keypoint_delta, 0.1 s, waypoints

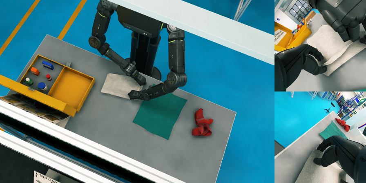R 137 1873 822, -3 100 2, 93 4 -36, 25, tips 13 20 104, 20 57 105, 5 58 105, -8 34 53, -19 34 48. L 88 1872 704, -4 100 1, 93 4 -36, 25, tips 12 -20 105, 20 -58 105, 5 -58 106, -8 -34 55, -18 -32 49. Base. Camera 1894, 6 93 37, 100 -6 0

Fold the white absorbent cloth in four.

R507499498491499502507499496t500498500i500503500m500501500r500500502l501500501 L507499497507500498492499504t500501500i501498500m500499499r500500500l500500500 B500500500
